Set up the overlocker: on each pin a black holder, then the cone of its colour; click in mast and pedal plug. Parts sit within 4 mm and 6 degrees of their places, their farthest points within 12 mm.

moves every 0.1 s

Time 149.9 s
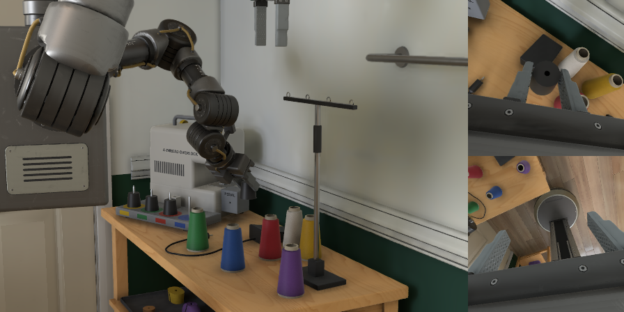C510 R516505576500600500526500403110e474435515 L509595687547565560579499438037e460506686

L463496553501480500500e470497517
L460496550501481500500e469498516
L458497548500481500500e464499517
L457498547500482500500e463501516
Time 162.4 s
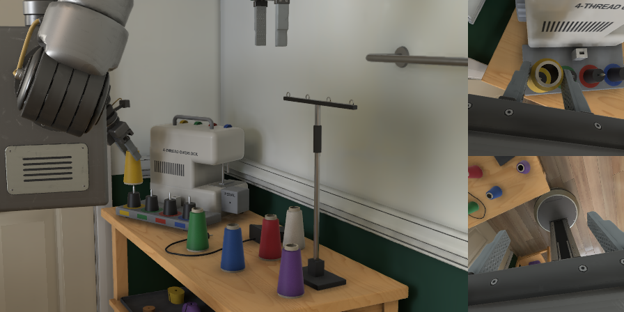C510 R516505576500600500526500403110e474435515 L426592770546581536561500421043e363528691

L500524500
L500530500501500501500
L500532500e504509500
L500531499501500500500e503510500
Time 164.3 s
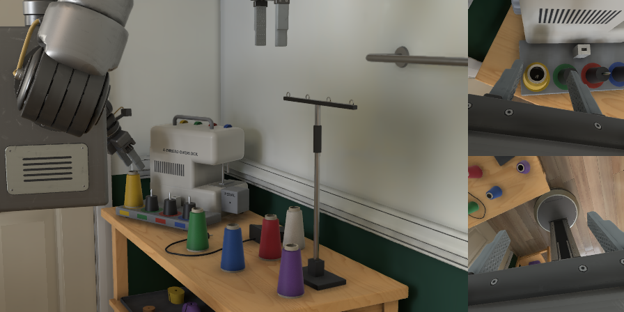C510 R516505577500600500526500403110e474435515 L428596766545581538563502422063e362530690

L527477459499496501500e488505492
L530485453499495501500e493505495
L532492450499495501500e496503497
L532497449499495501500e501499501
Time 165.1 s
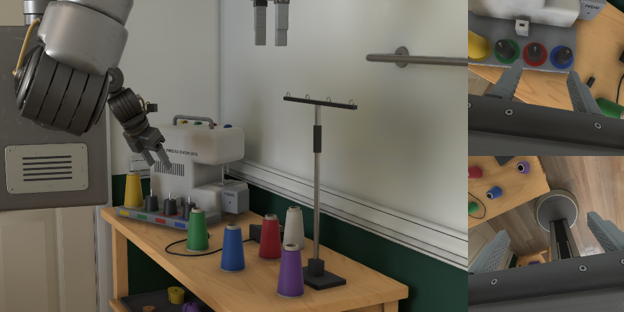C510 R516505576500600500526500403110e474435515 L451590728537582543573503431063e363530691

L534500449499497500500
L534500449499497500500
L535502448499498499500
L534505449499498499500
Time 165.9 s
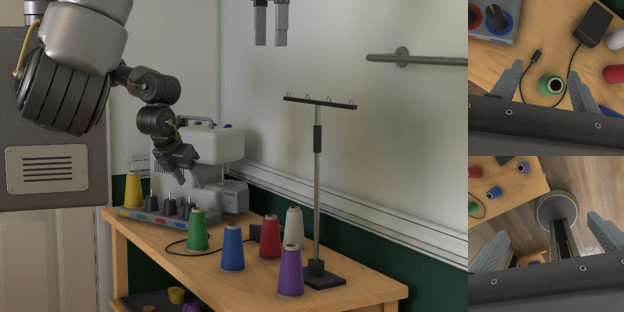C510 R516505576500600500526500403110e474435515 L475597691538581544576500435063e408517703

L515524476
L507520487500499500500
L501511497
hold
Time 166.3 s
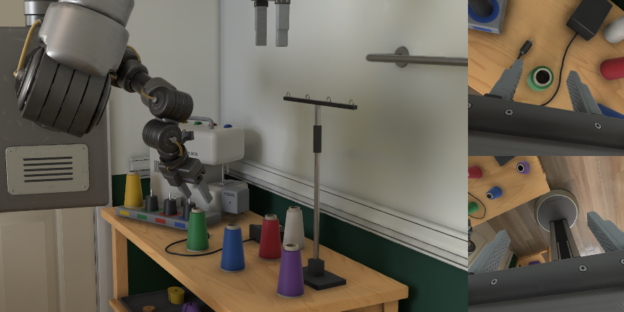C510 R516505576500600500526500403110e474435515 L478603686538581545576500435063e424518701

L499501500
hold
hold
hold
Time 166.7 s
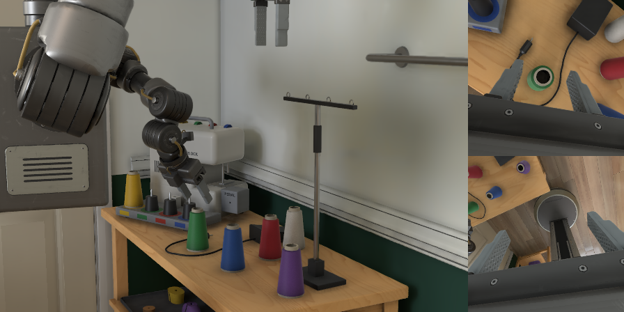C510 R516505576500600500526500403110e474435515 L478604686538581545576500435063e424518701

L500507500
L499515500
L499524500
L500527500
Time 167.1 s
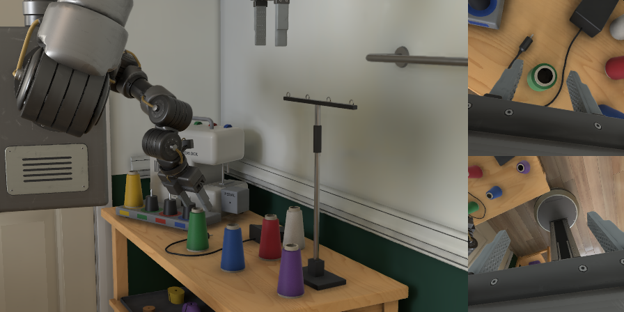C510 R516505576500600500526500403110e474435515 L478610686538581545576500436063e424521701

L501526500
L501521500
L500512500
hold
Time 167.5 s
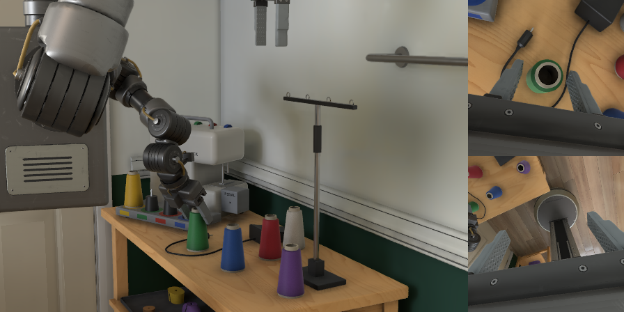C510 R516505577500600500526500403110e474435515 L478617686538581545576501435063e423526701

hold
L500500499500500499477
hold
L500500500500500500500
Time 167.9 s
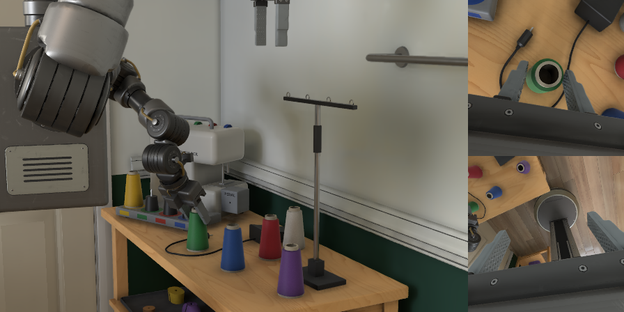C510 R516505576500600500526500403110e474435515 L478617686538581545576500435044e422526701

hold
hold
hold
L500492499500500500496
L499484501
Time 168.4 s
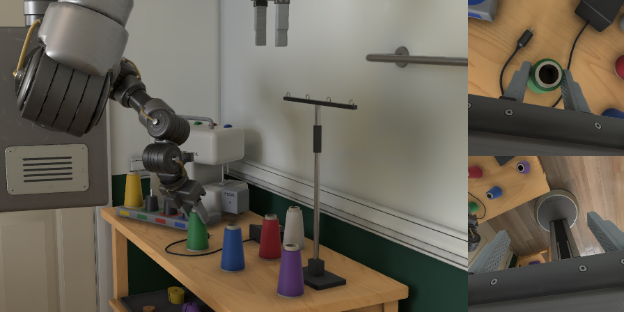C510 R516505576500600500526500403110e474435515 L478617686538581545576500435043e423526701

L495473509500499500500
L489466520500497500500
L482465533500496500500
L477469542500496500500
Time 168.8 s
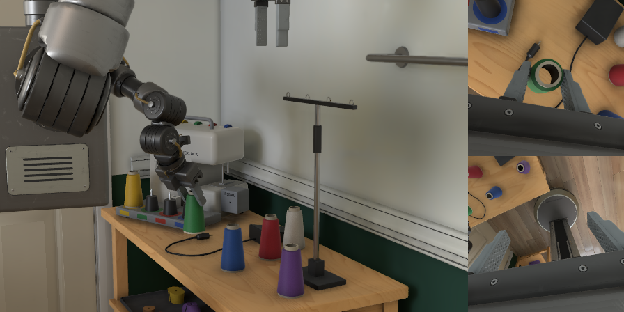C510 R517505576500600500526500403110e474435515 L475605692537581546578500438043e412521703

L473474549500496500500
L472477551501496500500
L472479551501496500500
L473480551501496500500e450508486
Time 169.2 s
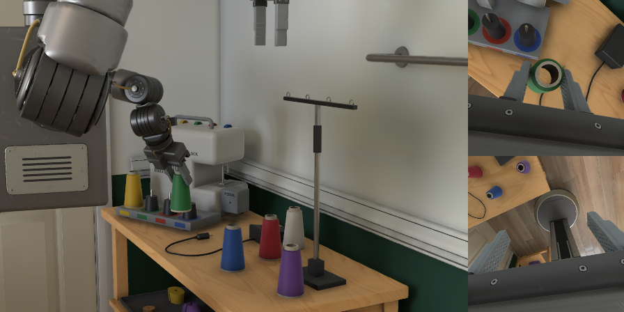C510 R516505577500600500526500403110e474435515 L464596712534581548581500442043e386521700

L473479550500496499500e456510485
L473478550500496499500e465509486
L472478551500496500500e472509489
L472480551501496500500
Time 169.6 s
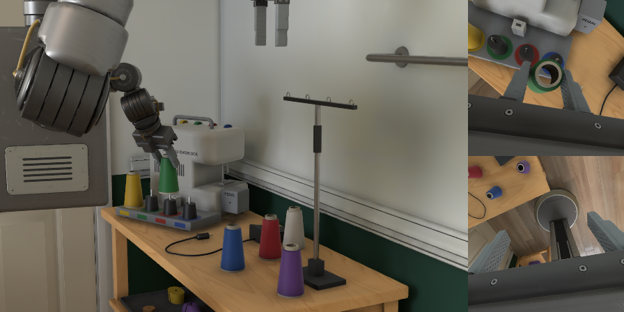C510 R516505576500600500526500403110e474435515 L454588731532581549584499446043e371524695

L472485551501496500500
L473490551501496500500
L474500548500496500500
L477509542500496500500e499503499
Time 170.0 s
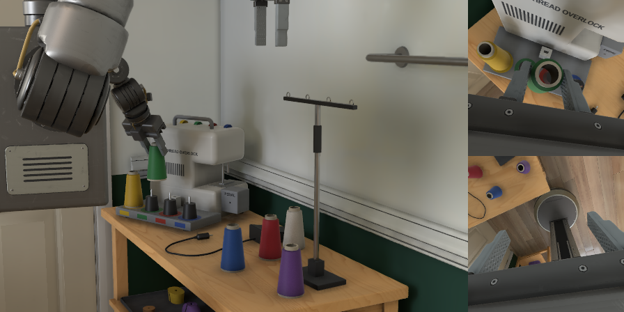C510 R516505576500600500526500403110e474435515 L444584751530581550587499450043e367525693

L485516528
L493516514501498500500
L498511503
hold
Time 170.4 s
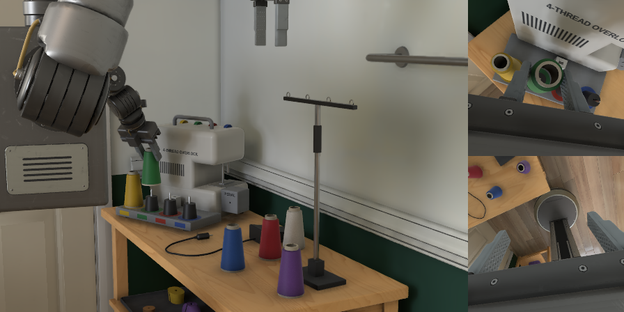C510 R516505577500600500526500403110e474435515 L440590759528581552588500453043e367526693

hold
hold
hold
L501508500
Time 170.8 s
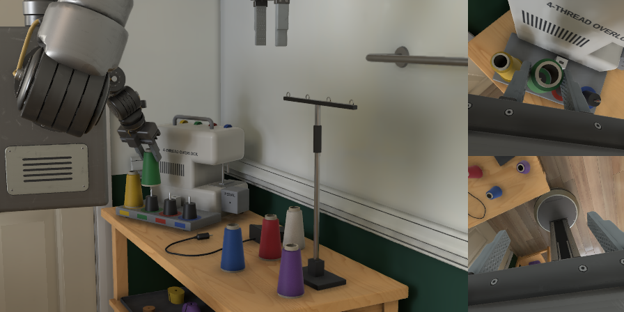C510 R516505576500600500526500403110e474435515 L440590758528581552588500453043e367526693

L501516500
L500525500
L500530500
L499533499
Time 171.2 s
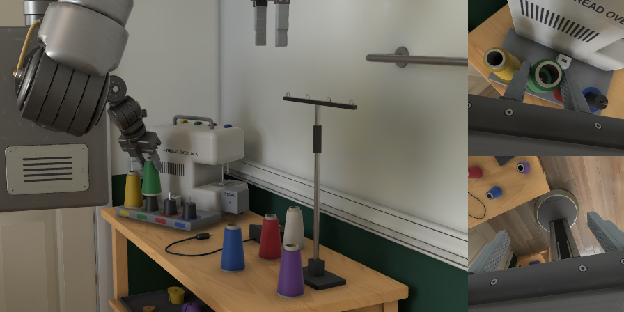C510 R516505576500600500526500403110e474435515 L440599759528581552588500453043e368526694

L499531499e505503502
L500524499
L500516499500500500521
L500509499
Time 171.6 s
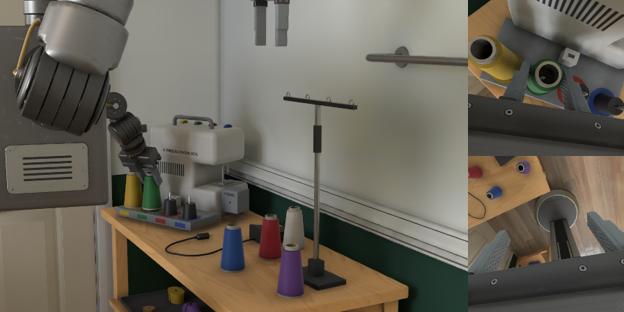C510 R516505577500600500526500403110e474435515 L440609759528581552588500453043e371526695

hold
hold
L500499500
hold
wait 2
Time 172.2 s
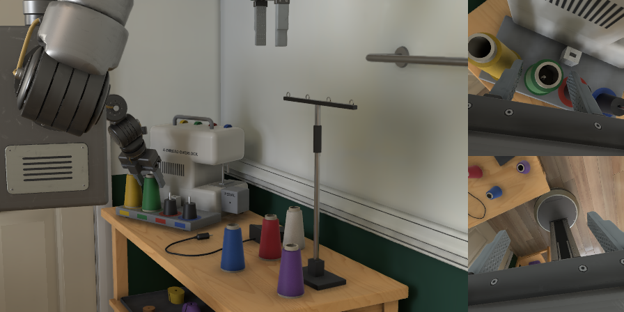C510 R516505577500600500526500403110e474435515 L440609759528581552588500453064e371526695

L500493499
L500485499
L501473499500501500500
L503466496500503500500
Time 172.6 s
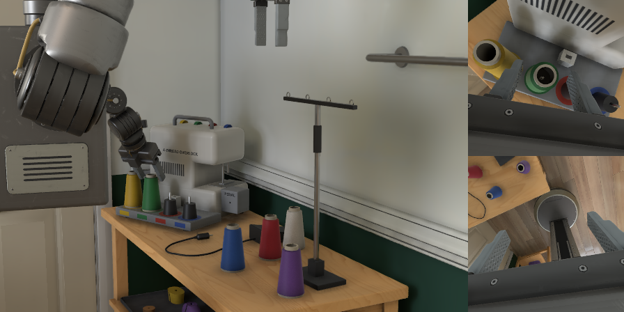C510 R516505577500600500526500403110e474435515 L440603758528581551588500452064e369526694

L513465486500506499500
L524470475500509499500e496503498
L535478465499511498500
L540486460499511498500
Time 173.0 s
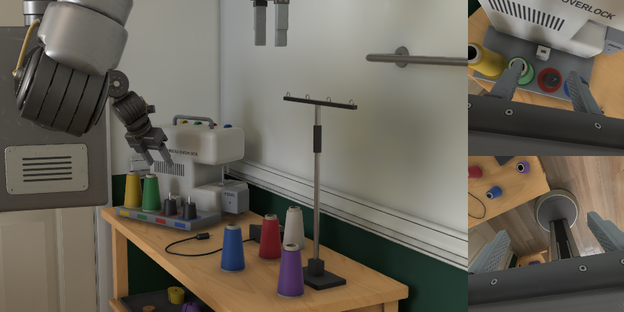C510 R516505576500600500526500403110e474435515 L450592748536581547582498442064e368527693

L543493456500511498500
L543497454500511498500
L544500454500512498500
L543501454500512498500
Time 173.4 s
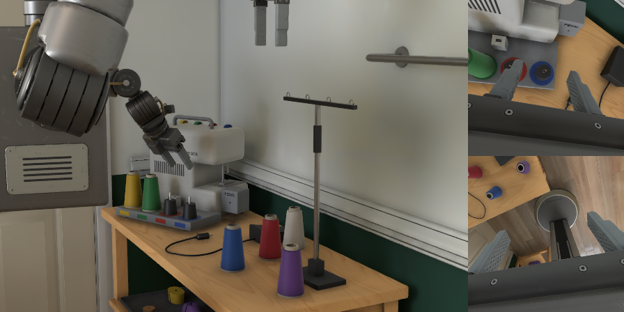C510 R516505576500600500526500403110e474435515 L466591731544579542572496431064e373524696

L542503455501512498500
L543503454501512497500
L544502455501512497500
L543501455502512496500
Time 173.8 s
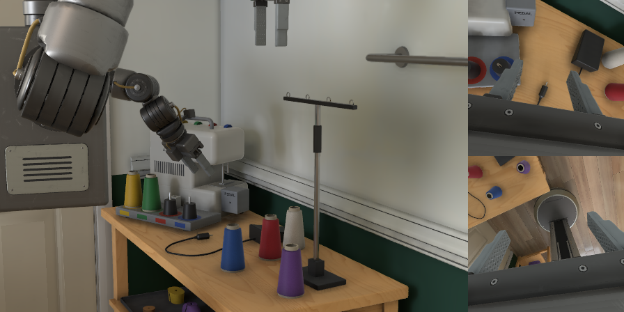C510 R516505576500600500526500403110e474435515 L482592714553577535560495420064e384521700

L543500454502512496500
L542499454502511496500
L543498455502511496500e543494507
L543499455503511496500e547492504
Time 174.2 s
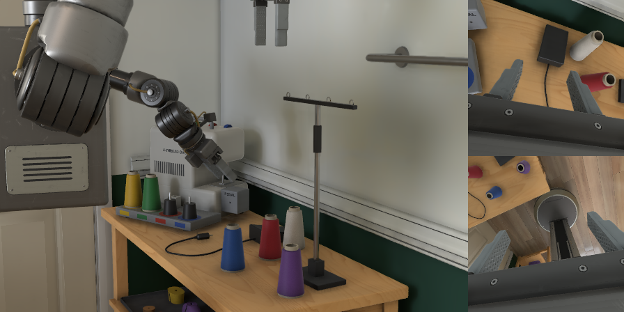C510 R516505576500600500526500403110e474435515 L498592696562573529547495412064e399519702

L543500455503511496500e550492502
L543502454503511496500
L542505455503510496500
L541509456504510496500
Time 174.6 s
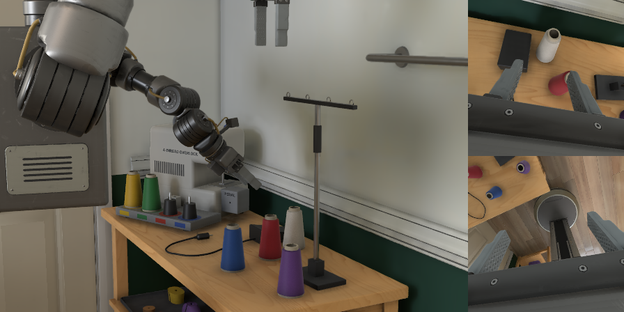C510 R516505576500600500526500403110e474435515 L515593678569569523535497406064e419518702

L536516461504510496500
L530522467503509496500e538513493
L519522479502506497500e525513494
L509518490502504498500e511513497
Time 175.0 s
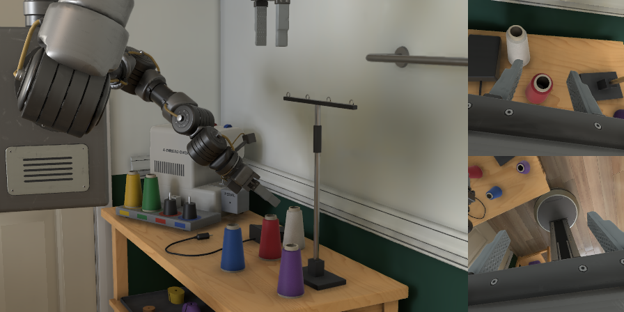C510 R517505576500600500526500403110e474435515 L525601667574565519525500403064e435522699

L502510498
hold
hold
L500500500
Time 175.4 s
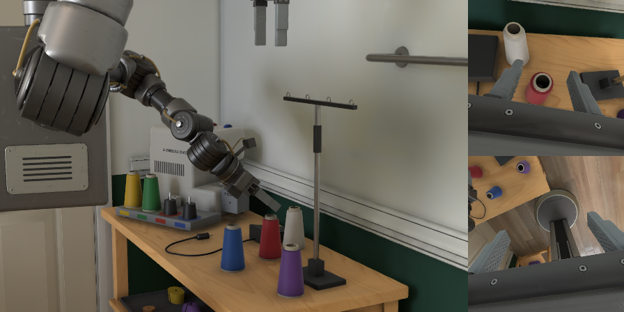C510 R516505577500600500526500403110e474435515 L525603667574564518524500403064e435524699

hold
L500504500
L500510500
L499519499
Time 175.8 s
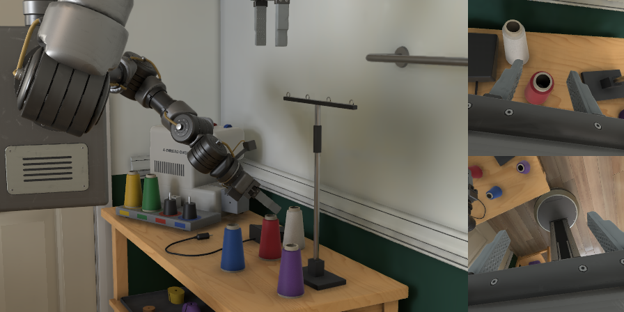C510 R516505576500600500526500403110e474435515 L525605667574564518524500403064e435525698

L500527499
L500529500
L500525499
L499517500
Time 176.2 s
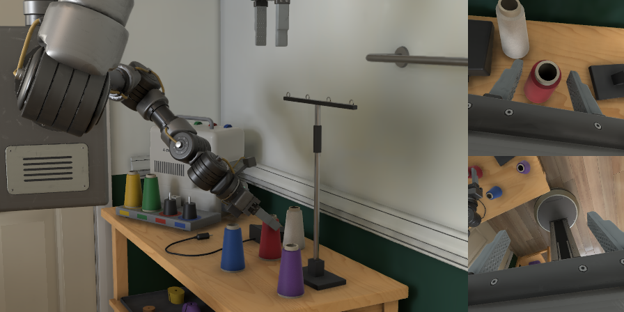C510 R516505576500600500526500403110e474435515 L525616667574564518524500403064e438532697

hold
hold
hold
L500500499500500500476
hold
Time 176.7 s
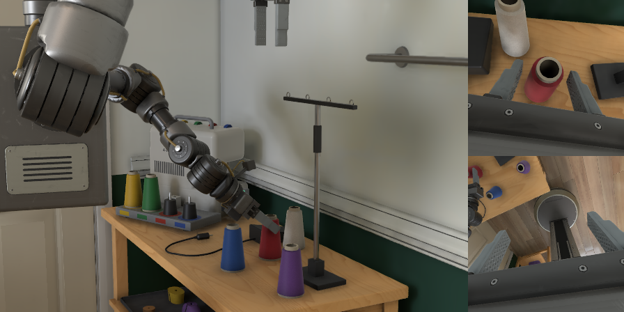C510 R516505576500600500526500403110e474435515 L525617667574564518524500403064e438533697

hold
L500499500
hold
hold
L500500500500500500497
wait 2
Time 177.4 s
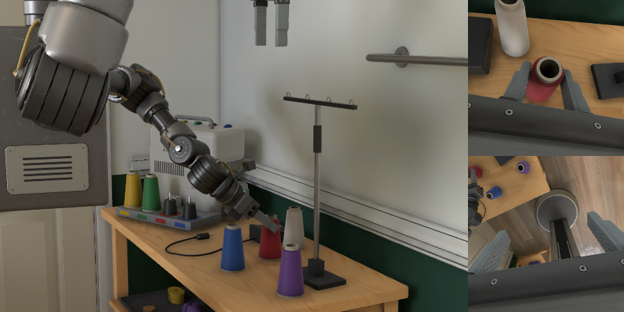C510 R516505576500600500526500403110e474435515 L525617667574564518524500403042e438533697

L500493500
L499485501500499500500
L493473508500495500500
L485467517500490500500
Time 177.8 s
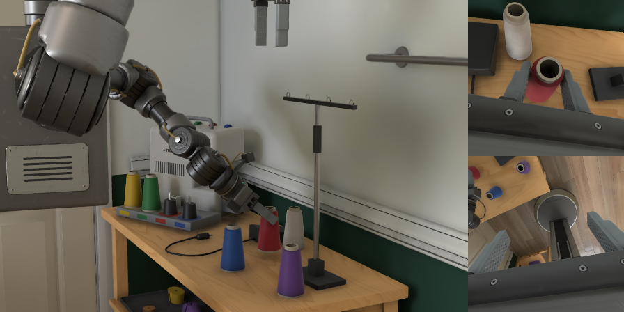C510 R517505576500600500526500403110e474435515 L523610669573564521528500404042e436530698

L476467529500487500500
L468472537500485500500
L463477543500485500500
L461481545500485500500
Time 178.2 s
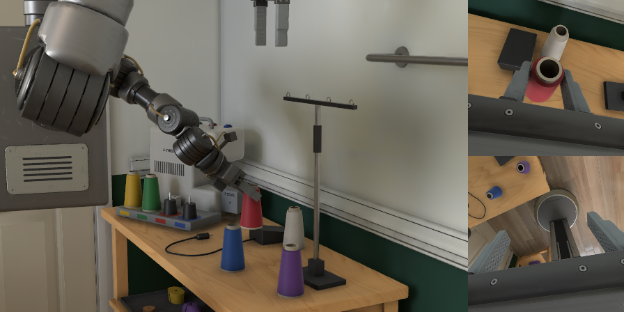C510 R516505576500600500526500403110e474435515 L511600683568564535545500411042e423524701

L461484546500484500500
L461485546500484500500
L460486545500484500500
L460486545500484500500
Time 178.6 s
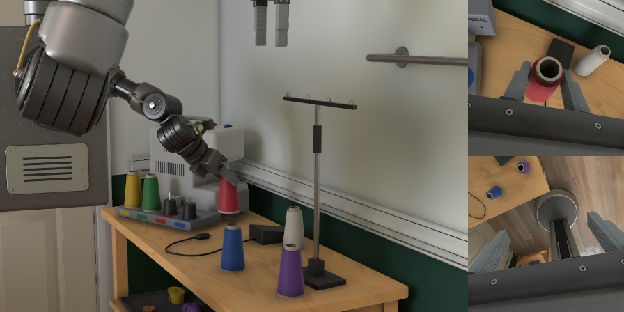C510 R516505576500600500526500403110e474435515 L497594701560564548563499422042e406522703

L460484544500484500500
L460483544501484500500
L461482544501484500500
L460482545501484501500
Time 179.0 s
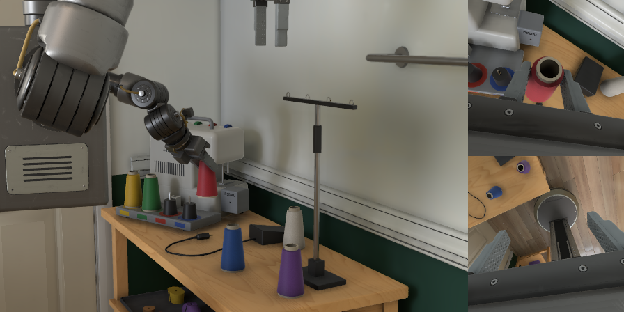C510 R516505576500600500526500403110e474435515 L482588718549564559577500437042e392521701

L460484545500484501500
L459486545500484500500e473504492
L458491545500483500500e476506493
L459496544500483500500
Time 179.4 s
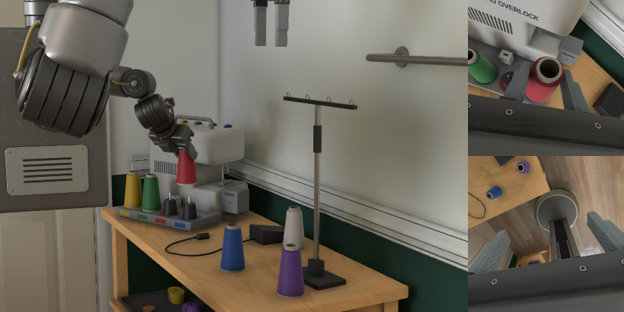C510 R516505576500600500526500403110e474436515 L466583735535565568589500455042e382522699

L462505540500484500500
L467513534501486500500
L479516521501490500500
L489516510500493501500
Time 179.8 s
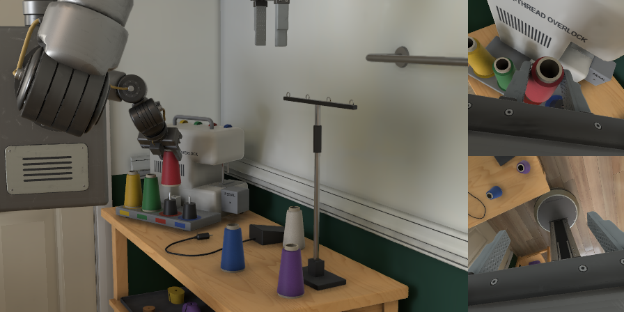C510 R516505577500600500526500403110e474435515 L455588747523564573595500470042e377522698

L497510503
L500504500
hold
hold
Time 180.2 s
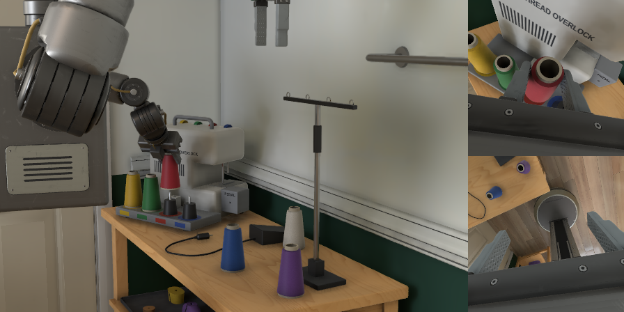C510 R516505576500600500526500403110e474435515 L455590748521565573596500472042e379522698

hold
hold
L500505500
L500511499
